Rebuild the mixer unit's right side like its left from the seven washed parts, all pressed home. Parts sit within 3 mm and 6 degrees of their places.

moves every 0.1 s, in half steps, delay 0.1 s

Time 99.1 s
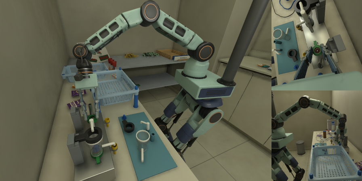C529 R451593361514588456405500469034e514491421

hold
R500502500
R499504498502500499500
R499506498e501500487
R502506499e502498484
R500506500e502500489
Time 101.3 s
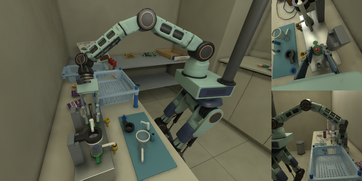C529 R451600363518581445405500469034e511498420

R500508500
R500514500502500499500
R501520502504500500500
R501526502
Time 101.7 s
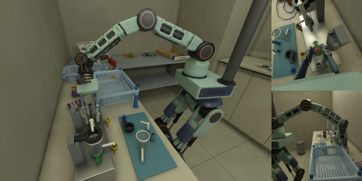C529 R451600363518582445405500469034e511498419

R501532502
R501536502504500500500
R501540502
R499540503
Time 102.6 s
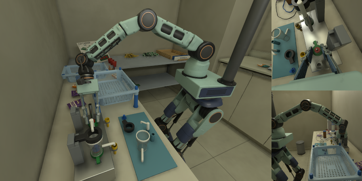C529 R451600363517582445405500470034e512497418

R499490503499500498510
R499490503500500500508
R499494503500500500500
hold
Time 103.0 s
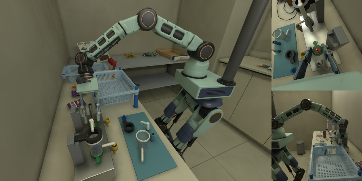C529 R451598363517582445405500470042e512496418

hold
hold
R504472500500506500500
R508444499500514500500
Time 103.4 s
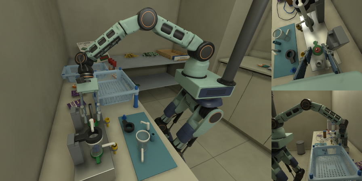C529 R451597363517581444404500471043e513495418

R523438499498530501500
R538460498497542499490
R545480500497548499500
R545494500497548499500
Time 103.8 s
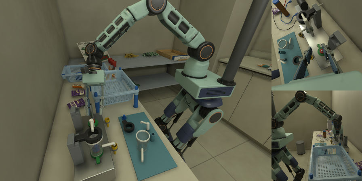C529 R458587363500580441400499499036e524476421

R545504500497548499500
R543508500497550499500
R540508504498550501500
R534510506498548501500
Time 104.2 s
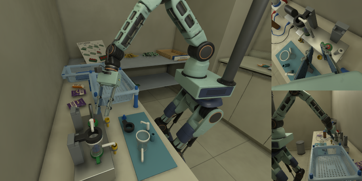C529 R468589363475579444408499540033e533465424

R526508507498538501500e513486540
R520506507499528498500e508492525
R519508505499524498500e513488490
R520508503499522498500e523484455
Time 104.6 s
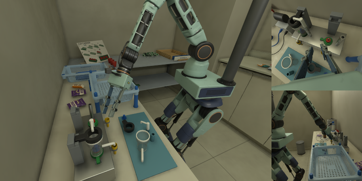C529 R472590365465579449418500557033e536462428

R521510505500528500500
R521508509499536503500
R523508515499542503500
R522508519498546501500
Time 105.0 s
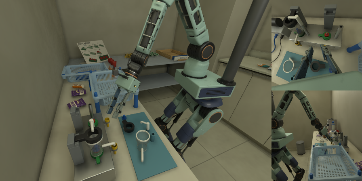C529 R477592367453578459434500575033e545459411

R524508523501550502500
R525510527501552502500e568504400
R525510527501552502500e575514396
R522512530501550502500e578522399
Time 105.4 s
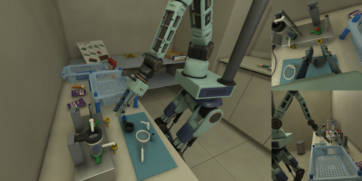C529 R482594372441577478466500594033e559459392

R521512532501552502500e585532398
R519512533501552504500e587542399
R519514533501552504500e589554403
R518520534501550504500
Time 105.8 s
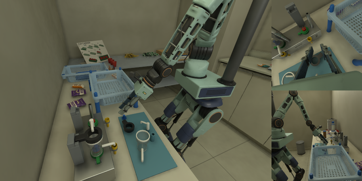C529 R487597380435576504507500600033e576467372

R516526537501550504500
R513534538501552504500
R509538533501548502500
R501540525503540501500
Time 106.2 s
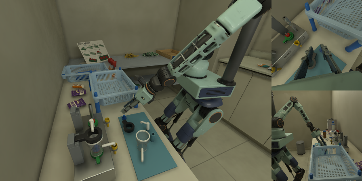C529 R490604388440575527542500591033e590485355

R497540520503532501500
R496532512501518502500
R495522508500510500500
R498510505
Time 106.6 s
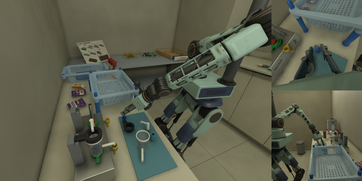C529 R489609390443574535553500585033e593500348

hold
hold
R500500500
hold
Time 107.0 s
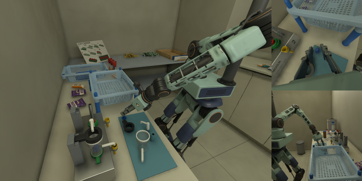C529 R489610390443574535553500585033e593500348

hold
R492516501
R486532501501500502500
R488534502
R496524500
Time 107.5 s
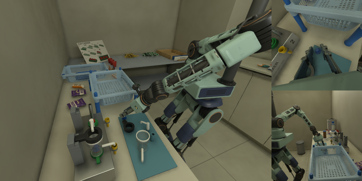C529 R487615390443574536553500585033e589504346

R500514500
hold
hold
R500498500500500500467
